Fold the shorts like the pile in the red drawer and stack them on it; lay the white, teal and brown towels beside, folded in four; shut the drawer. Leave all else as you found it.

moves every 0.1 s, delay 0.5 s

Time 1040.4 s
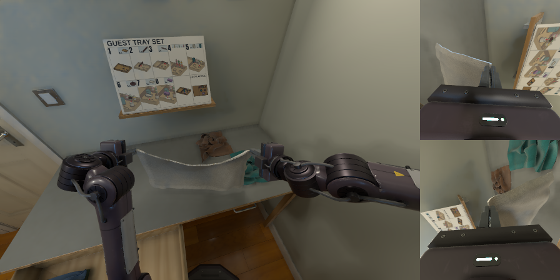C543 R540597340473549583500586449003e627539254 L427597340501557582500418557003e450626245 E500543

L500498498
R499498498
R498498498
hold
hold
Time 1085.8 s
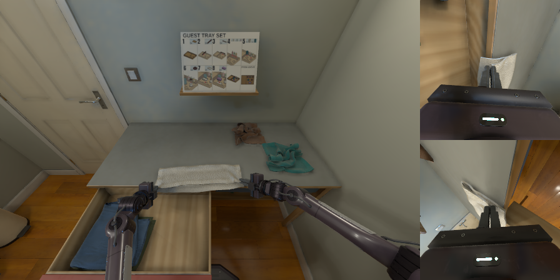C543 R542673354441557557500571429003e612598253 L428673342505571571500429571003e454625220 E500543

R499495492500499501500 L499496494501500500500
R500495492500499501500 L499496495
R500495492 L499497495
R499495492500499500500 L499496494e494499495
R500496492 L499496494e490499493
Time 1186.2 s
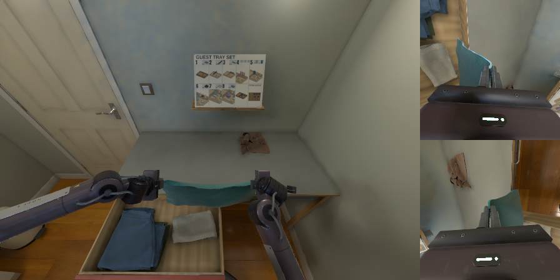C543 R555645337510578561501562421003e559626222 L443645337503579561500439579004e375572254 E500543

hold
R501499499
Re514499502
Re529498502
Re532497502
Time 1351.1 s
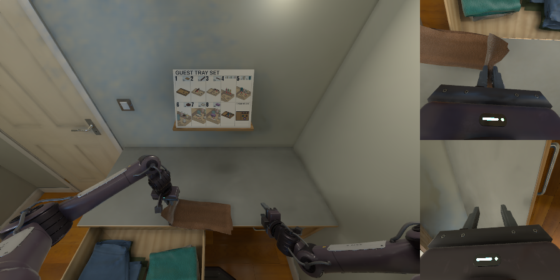C543 R568688321495564577501577436049e619584261 L451674322500600500400500504010e397594273 E500543

L528503498501500501500e515493521
L528503498e516493520
L528503497e518493520
L527504496e519491520
L527504496e520490520
L526503497e522491519
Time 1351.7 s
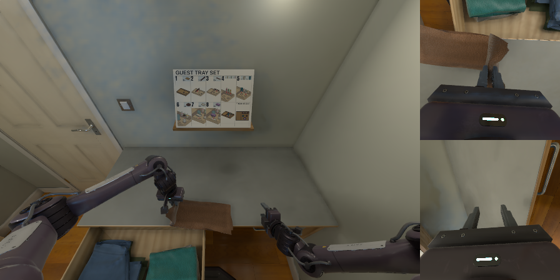C543 R568688321495564577501577436049e619584261 L458675322500600500400500505010e400593277 E500543

L526503497e523497515
L527503497
L527503497
L527504497
L523507497
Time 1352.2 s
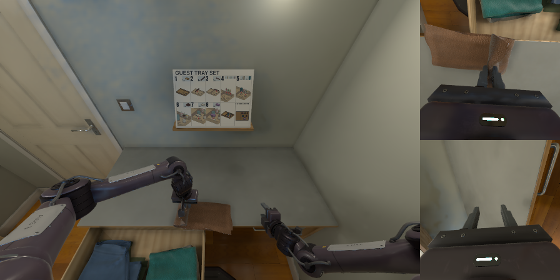C543 R568688321495564577501577436049e618584261 L473678321500600501400499505010e409588288 E500543

L519511497
L517512498
L517512498
L517512498
L517512497500501500500
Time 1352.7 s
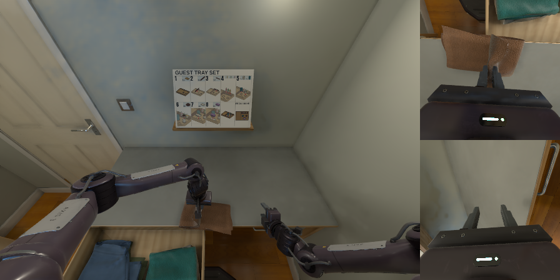C543 R568688321495564577501577436049e618583261 L489680320499600500400499505010e422589294 E500543

L517512497
L518512498
L518512498
L517512498
L513511498501501500500
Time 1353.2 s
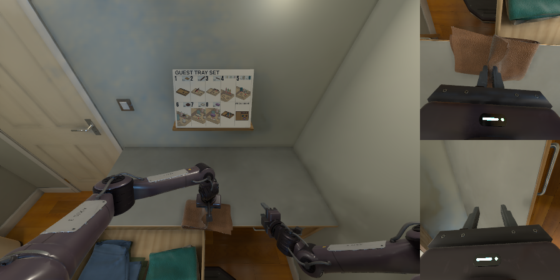C543 R568688321495564577501577436049e618583261 L499687319500600500400500505010e433593294 E500543

L510510498
L508510498
L507510499
L508510498
L508510498
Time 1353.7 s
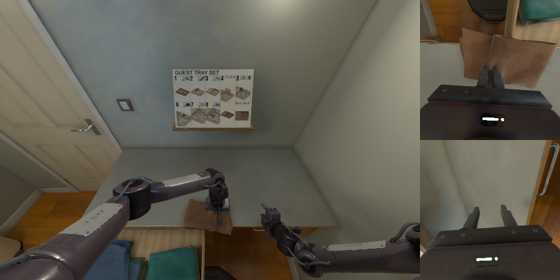C543 R568688321495564577501577436049e618583261 L509695319500600500400499505010e444596293 E500543

L506508498
L505506499500500499500
L504505499
L504505498500500499500
L504505498
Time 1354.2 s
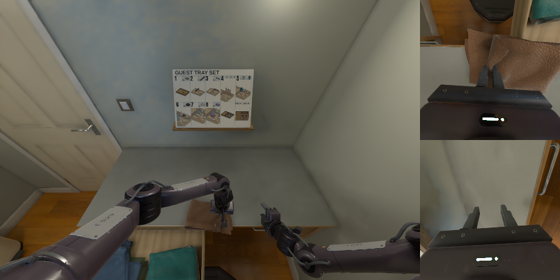C543 R568688321495564577501577436049e618584261 L514701318499600501400499506010e452598291 E500543

L503505499500500499500
L502503499
hold
hold
L499499499500500500500
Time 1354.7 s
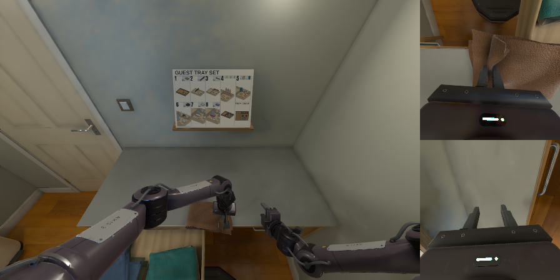C543 R568688321495564577501577436049e618584261 L517705318500600500400500506010e457599289 E500543

hold
hold
hold
L501501499500500499510
L501501498500500498500
L501500498
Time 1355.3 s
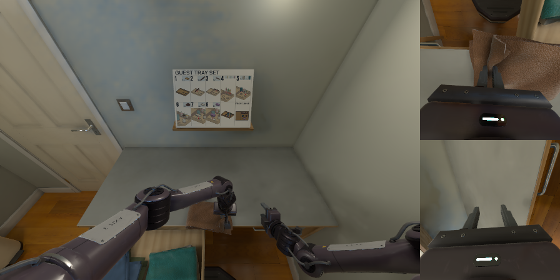C543 R568688321495564577501577436049e618584261 L518706318500600500400500506010e459599288 E500543

L501500498500500499520
L500500498
L500500498500500499510
hold
L499499498
L503497499499500498500
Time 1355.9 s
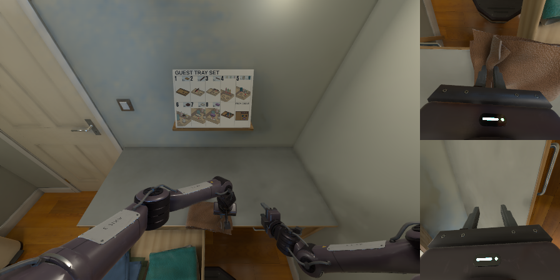C543 R568688321495564577501577436049e618584261 L519706318501600500400501506020e459600288 E500543

L507495499499500497500
L509494499500500497500
L508495499500500497500
L504496499
L500498499500500499500
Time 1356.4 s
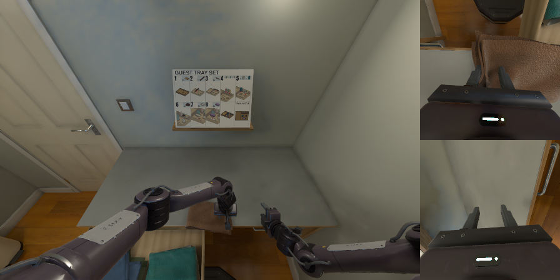C543 R568688321495564577501577436049e618584261 L519706318502600500400502506040e459600288 E500543

L499499499
hold
hold
hold
L498499498
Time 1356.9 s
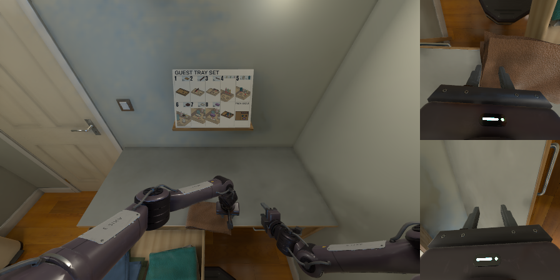C543 R568688321495564577501577436049e618584261 L523704318507600499400507506040e459600288 E500543

hold
hold
hold
L499490499501500499500
L500481498
L500478498500500499500
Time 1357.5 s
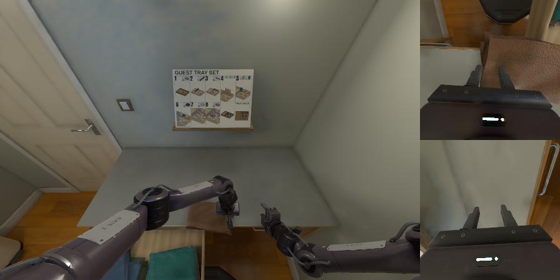C543 R568688321495564577501577436049e618584261 L523704317507600499400507506040e458600288 E500543

L500478498500500498500
L500478499
L500480498500500499500
L500487499
hold
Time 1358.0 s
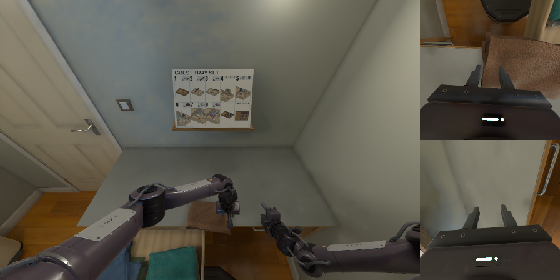C543 R568688321495564577501577436049e618584261 L523699317508600500401508506040e455599289 E500543

hold
hold
B496500500
B484500500
B468499501
